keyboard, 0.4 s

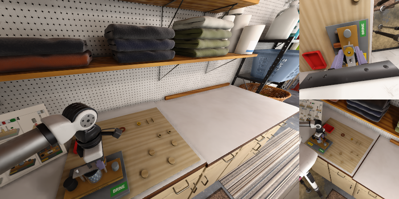R -190 404 214, 0 100 0, 45 0 -89, 37. Base. Camera 557, 0 51 86, 100 0 0

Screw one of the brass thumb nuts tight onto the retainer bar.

> q13
